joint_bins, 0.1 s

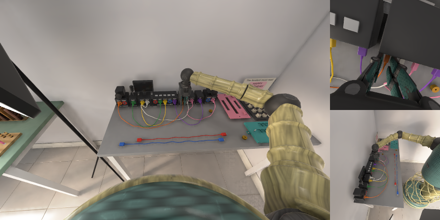R joints 84 42 94 96 -96 -89 53, 799 -178 63, 4 0 -100, 1 -100 0, 20. Torso joints 595. Base. Camera 132 -5 646, 71 -3 -71, -5 -100 0

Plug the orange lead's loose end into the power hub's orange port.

130 129 131 130 130 124 129 95 127 128 128 128
